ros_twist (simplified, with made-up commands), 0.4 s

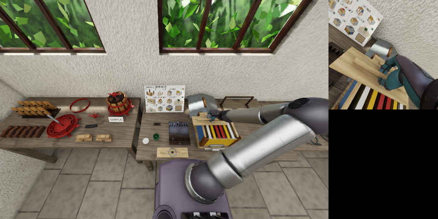R 496 -214 1021, 0 0 -100, 100 0 0, 13, tips 15 32 124, 23 60 125, 6 61 125, -10 42 56, -22 42 50. Base. Head 0 52. Camera 17 152 1760, 61 0 -79, 0 -100 0

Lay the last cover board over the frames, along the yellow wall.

twist: {linear: {x: -0.079, y: -0.156, z: -0.025}, angular: {x: 0.00, y: 0.00, z: 0.00}}
gripper: {position: 0.000}
thumb: {thumb_x: 0.000, thumb_y: 0.000, thumb_z: 0.000}
index: {index_x: 0.000, index_y: 0.000, index_z: 0.000}
middle: {middle_x: 0.000, middle_y: 0.000, middle_z: 0.000}
ring: {ring_x: 0.000, ring_y: 0.000, ring_z: 0.000}
little: {little_x: 0.000, little_y: 0.000, little_z: 0.000}
cmd_vel: {linear: {x: 0.000, y: 0.000}, angular: {z: 0.000}}
head: {pan: 0.00, tilt: 0.00}
